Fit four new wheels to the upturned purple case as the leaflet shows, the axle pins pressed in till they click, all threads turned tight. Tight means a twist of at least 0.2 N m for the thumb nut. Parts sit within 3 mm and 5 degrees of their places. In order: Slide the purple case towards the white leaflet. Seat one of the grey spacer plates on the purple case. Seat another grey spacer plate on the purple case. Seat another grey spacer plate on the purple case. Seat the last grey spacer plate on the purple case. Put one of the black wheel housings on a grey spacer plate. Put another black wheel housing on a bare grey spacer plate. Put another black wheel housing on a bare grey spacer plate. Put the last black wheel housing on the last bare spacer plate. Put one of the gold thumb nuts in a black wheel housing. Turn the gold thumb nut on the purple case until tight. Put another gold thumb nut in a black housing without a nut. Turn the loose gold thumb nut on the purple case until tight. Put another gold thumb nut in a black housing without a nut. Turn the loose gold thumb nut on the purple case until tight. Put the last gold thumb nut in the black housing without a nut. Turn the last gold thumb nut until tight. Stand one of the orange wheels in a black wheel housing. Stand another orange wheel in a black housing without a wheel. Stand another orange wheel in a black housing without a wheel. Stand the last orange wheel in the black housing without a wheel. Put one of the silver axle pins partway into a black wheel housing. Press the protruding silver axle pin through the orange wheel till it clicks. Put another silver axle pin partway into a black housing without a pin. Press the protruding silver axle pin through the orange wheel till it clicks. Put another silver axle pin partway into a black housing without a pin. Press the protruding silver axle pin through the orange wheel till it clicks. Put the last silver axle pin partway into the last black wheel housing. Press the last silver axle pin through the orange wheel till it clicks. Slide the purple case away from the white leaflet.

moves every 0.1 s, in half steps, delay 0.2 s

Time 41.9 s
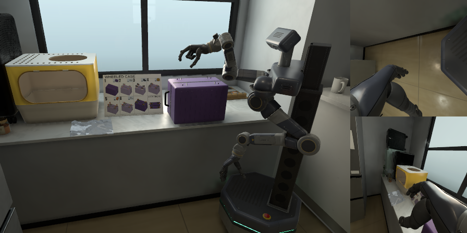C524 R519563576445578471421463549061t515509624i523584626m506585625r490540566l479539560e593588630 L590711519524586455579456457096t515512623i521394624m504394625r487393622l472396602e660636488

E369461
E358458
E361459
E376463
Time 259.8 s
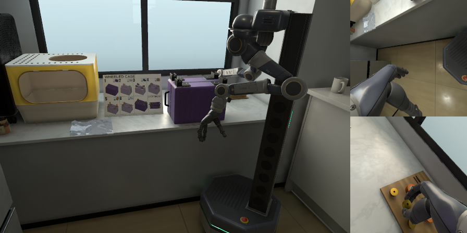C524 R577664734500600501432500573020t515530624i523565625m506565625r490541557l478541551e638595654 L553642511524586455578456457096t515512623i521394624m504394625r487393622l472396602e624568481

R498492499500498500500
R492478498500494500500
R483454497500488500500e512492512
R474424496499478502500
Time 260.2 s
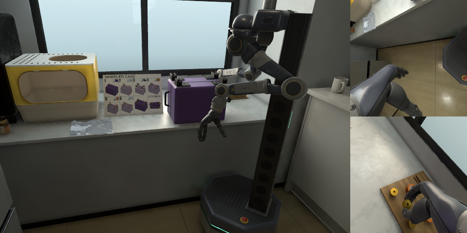C524 R577663734500600500431500573020t515530624i523565625m506565625r490543556l478542551e638595654 L553642511524586455578456457096t515512623i521394624m504394625r487393622l472396602e624568481

R467402497499472502500
R464392495499468502500
R461390495499466502500
R463390496499468502500
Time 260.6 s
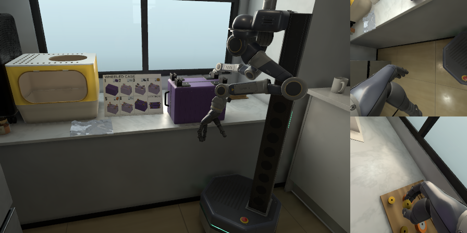C524 R571646734499600500420499560020t514530624i523565625m506565625r490543556l478542551e640591660 L553642511524586455578456457096t515512623i521394624m504394625r487393622l472396602e624568481

R463392496498468503500e493452551
R462392494496468502500t502510498
R464392495497468501500
R461390495499468502500
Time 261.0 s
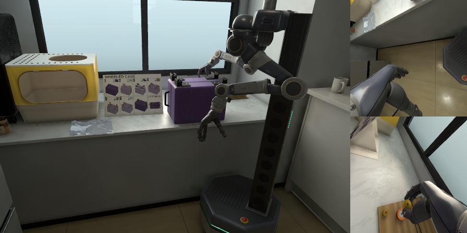C524 R562623733498600499408498538020t514530624i523565625m506565625r490543556l478542551e638581671 L553642511524586455578456457096t515512623i521394624m504394625r487393622l472396602e624568481

R461390495499468502500
R464396495497470501500
R473414495497476501500e470438536
R481442496499484502500
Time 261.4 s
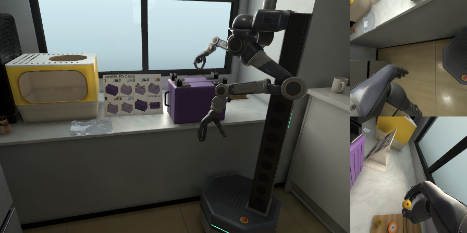C524 R554600733498600497401498515020t515530624i523565625m506565625r490543556l478542551e631568681 L553642511524586455578456457096t515512623i521394624m504394625r487393622l472396602e624568481

R492468498500490500500
R497486498500496500500
hold
hold
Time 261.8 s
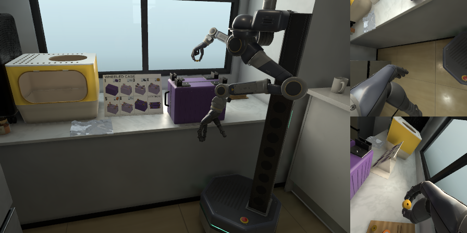C524 R550589732498600496400498504020t515530624i523565625m506565625r490543556l478542551e628561684 L553642511524586455578456457096t515512623i521394624m504394625r487393622l472396602e624568481

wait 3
R504500498
hold
R502498497
hold
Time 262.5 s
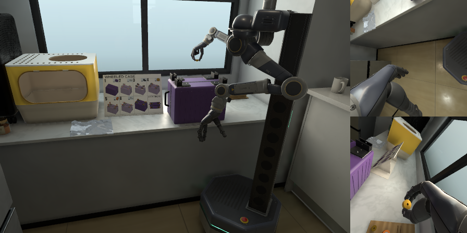C524 R550589732498600496400498504020t515530624i523565625m506565625r490543556l478542551e628562684 L553642511524586455578456457096t515512623i521394624m504394625r487393622l472396602e624568481

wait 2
B501503498
B502508495
B504514492
B505520489
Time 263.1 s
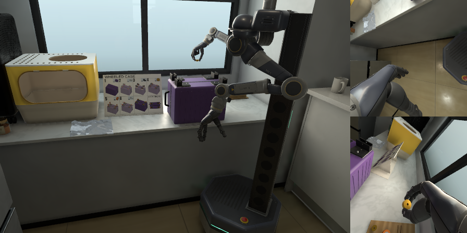C524 R551589732498600496400498504020t515530624i523565625m506565625r490543556l478542551e628562683 L553642511524586455578456456096t515512623i521394624m504394625r487393622l472396602e622568480

B507526486
B508531482
B510536479
B511541477
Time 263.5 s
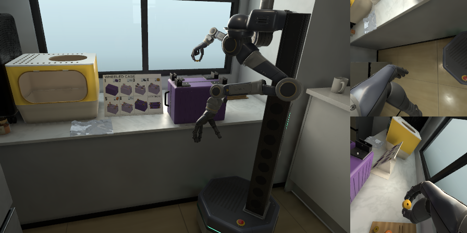C524 R550589728498600496400498508020t515530624i523565625m506565625r490543556l478542551e625562675 L544642507522586454577456454096t515512623i521394624m504394625r487393622l472396602e610568472

B513545474
B514550471
B515554469
B516557467
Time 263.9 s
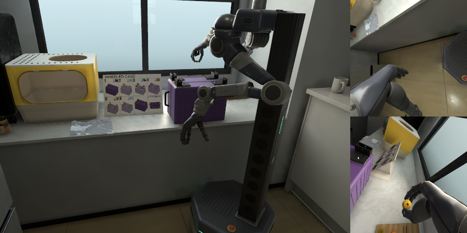C524 R548589720497600496401498515020t515530624i523565625m506565625r490543556l478542551e619562660 L526642500518586453573456448096t515512623i521394624m504394625r487393622l472396602e589568459

B518560465
B519563463
B519566462
B519567461
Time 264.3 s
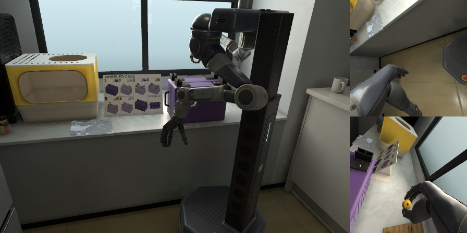C524 R545589709497600497403498526020t515530624i523565625m506565625r490543556l478542551e609562642 L500642492513586451567456441096t515512623i521394624m504394625r487393622l472396602e558568445

B520569460
B521570459
B521570459
B520570460
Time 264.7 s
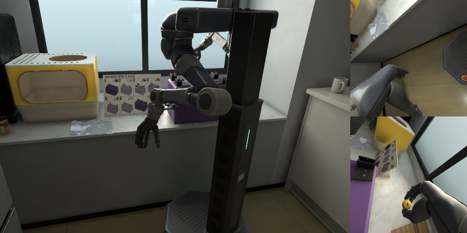C524 R540589696497600497407498537020t515530624i523565625m506565625r490543556l478542551e595562622 L470642487507586450560456433096t515512623i521394624m504394625r487393622l472396602e521568433

B520570460
B520569460
B520567461
B519565462
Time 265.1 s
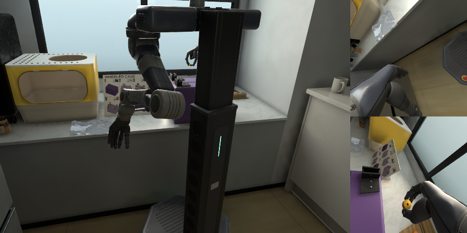C524 R533589684496600498412498548020t515530624i523565625m506565625r490543556l478542551e579562604 L437642485501586449551456426096t515512623i521394624m504394625r487393622l472396602e482568426

B518563463
B518561465
B517557467
B515553469
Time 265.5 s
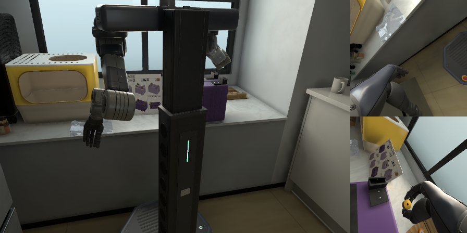C524 R526589674496600498419498558020t515530624i523565625m506565625r490543556l478542551e562562589 L408642487495586449542456421096t515512623i521394624m504394625r487393622l472396602e446568423

Rt502510497m499494497 B514550471
B513546474
B511541476
B509535479
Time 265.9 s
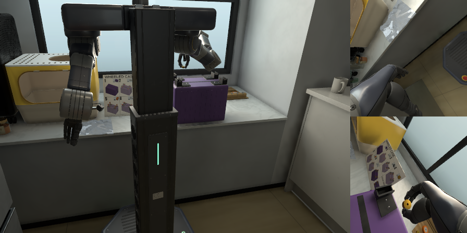C524 R519589666496600498424498565020t515530624i523565625m506565625r490543556l478542551e548562579 L384642492491586450534456417096t515512623i521394624m504394625r487393622l472396602e417568424

Rm500496499 B508530482
B507525486
B505520489
B504514492
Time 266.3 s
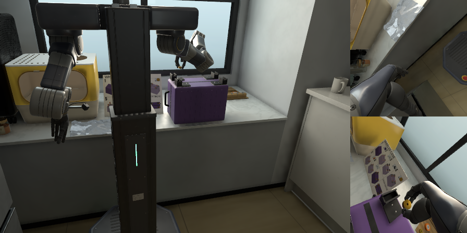C524 R514589662496600499428498570020t516530624i523565625m505565624r490543556l478542551e539562573 L369642495488586451529456415096t515512623i521394624m504394625r487393622l472396602e399568426

B502508495
hold
hold
Rt500510497
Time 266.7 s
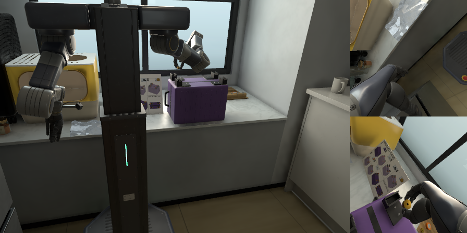C524 R512589660496600499430498571020t516530624i523565625m505565625r490543556l478542551e536562572 L363643497487586451527456415096t515512623i521394624m504394625r487393622l472396602e394568426

hold
hold
R498500498
R503506497
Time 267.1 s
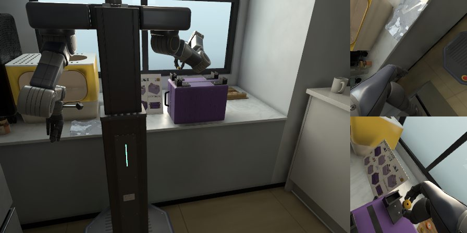C524 R513589660496600499430498571020t515530624i523565625m505565625r490543556l478542551e536562572 L364642497487586451528456415096t515512623i521394624m504394625r487393622l472396602e394568426

R508518498500502500500
R512526499500504500500
R512530497500504500500
R508530498502504500500
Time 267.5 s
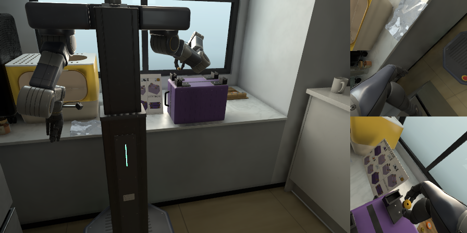C524 R514592660496600498431498572020t515530624i523565625m505565625r490543556l478542551e536563571 L364642497487586451528456415096t515512623i521394624m504394625r487393622l472396602e394568426

R504530499
R502526498
R499518496
R497510497
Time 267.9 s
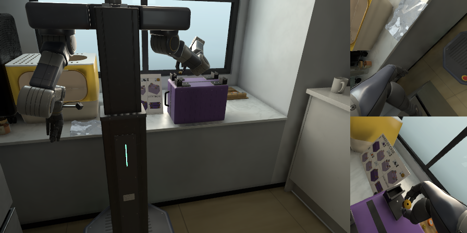C524 R516599661496600499432498573020t515530624i523565625m505565625r490543556l478542551e535566569 L364642497487586451528456415096t515512623i521394624m504394625r487393622l472396602e394568426

R498502498
hold
hold
Rt500509498m501495498
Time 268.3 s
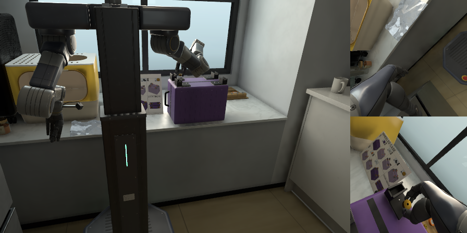C524 R516602661496600499432498573020t515530624i523565625m505565625r490543556l478542551e535567569 L364642497487586451528456415096t515512623i521394624m504394625r487393622l472396602e394568426

hold
hold
R502500498
R502502498
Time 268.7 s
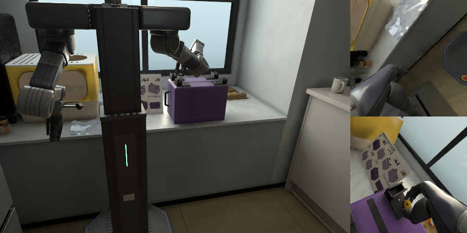C524 R516601661496600499432498573020t514530624i523565625m506565625r490543556l478542551e535567569 L364642497487586451528456415096t515512623i521394624m504394625r487393622l472396602e394568426

R502502498
R502502498502500500500
R501500496
hold
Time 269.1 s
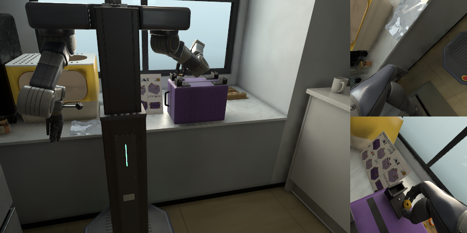C524 R516602661496600500432498573020t514529624i523565625m506565625r490543556l478542551e535568569 L364642497487586451528456415096t515512623i521394624m504394625r487393622l472396602e394568426

hold
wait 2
R498500498498500498500
R498502498497500497500t502511497
R498502498
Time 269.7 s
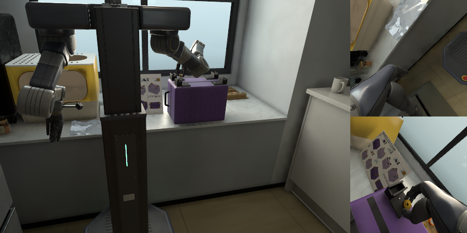C524 R516602660496600500432498573020t514529624i523565625m506565625r490543556l478542551e535568569 L364642497487586451528456415096t515512623i521394624m504394625r487393622l472396602e394568426

R500502498
R500502498
hold
R500500498
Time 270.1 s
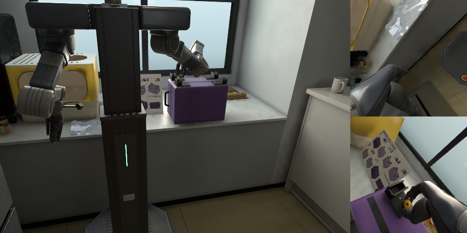C524 R516604661497600498432499573020t515530624i523565625m506565625r490543556l478542551e535568569 L364642497487586451528456415096t515512623i521394624m504394625r487393622l472396602e394568426

R500502498
hold
R497500497
hold
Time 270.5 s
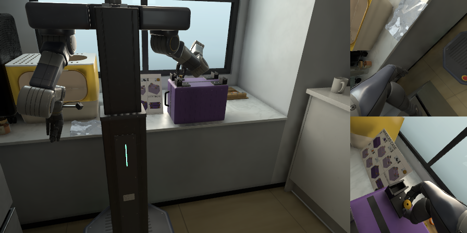C524 R516604661497600499432499573020t515530624i523565625m506565625r490543556l478542551e535568569 L364642497487586451528456415096t515512623i521394624m504394625r487393622l472396602e394568426

hold
hold
hold
hold
hold
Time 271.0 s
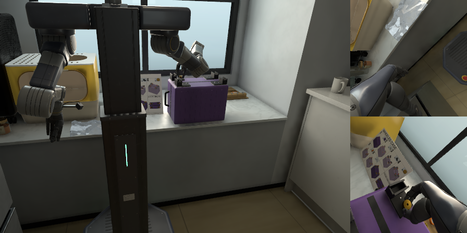C524 R516604661498600498432499573020t515530624i523565625m506565625r490543556l478542551e535568569 L364642497487586451528456415096t515512623i521394624m504394625r487393622l472396602e394568426

hold
hold
R497494497
hold
hold
R497496497
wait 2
R497496497500508500500t503516495i500492497m499493497
R497496497500520500500t503518494i499491497m499492497
R497496497500534500500t503520494i499490497m499491497
R498496498500546500500e508520474
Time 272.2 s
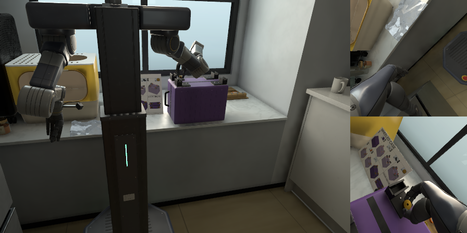C524 R516605660497600498437500578019t514530624i524564625m506565624r490543556l478542551e535569568 L364642497487586451528456415096t515512623i521394624m504394625r487393622l472396602e394568426

R498496498502552500500m500491497
R498496498502552500500t504519494
R498496498500554500500
R498496498500554500500t504517495i498492498m500492497
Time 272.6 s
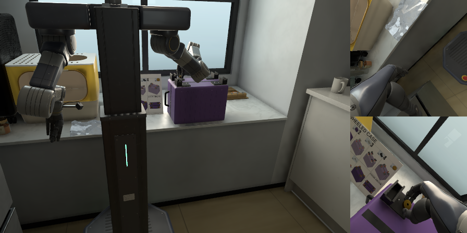C524 R516605660497600500469499595019t514530624i524564625m505564625r490543556l478542551e536574562 L364642497487586451528456415096t515512623i521394624m504394625r487393622l472396602e394568426

R497496497500554500500t504516495m500493497
R497498497500554500500t503515496i499493498
R498498498500554500500t503514496m500494498e486504509
R498498498500554498500
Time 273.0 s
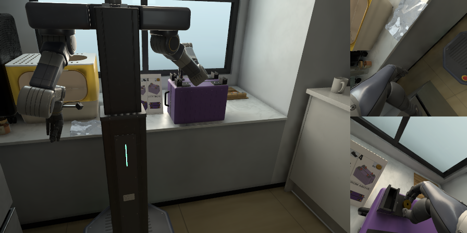C524 R516605661497600501510499600019t515530624i524564625m505564625r490543556l478542551e533578561 L364642497487586451528456415096t515512623i521394624m504394625r487393622l472396602e394568426

R498498498500556498500t503513496i498494498
R498498498500556500500
R498498498498554500500t503512497m500495498
R498498498498554500500t503513497i499493498m500494498e476486532
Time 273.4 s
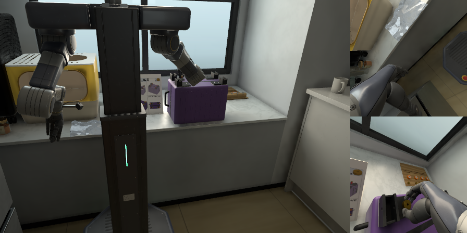C524 R516605661498600503549499587019t515530624i523564625m505564625r490543556l478542551e529578565 L364642497487586451528456415096t515512623i521394624m504394625r487393622l472396602e394568426

R500498498500554498500t503515496i499492498
R500498498500554498500m500493498
R498498498498556500500i499493498m500494498
R498498498498556500500t504513496
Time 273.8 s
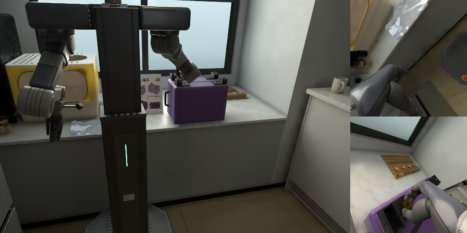C524 R516605661499600503579499561019t515530624i524564625m505564625r490543556l478542551e523576572 L364642497487586451528456415096t515512623i521394624m504394625r487393622l472396602e394568426

R498498498500554500500t504512497i499494498m500495498
R500498498500554498500t503511497i499495498
R500498498498554498500t503510497m500496498
R500498498498554500500
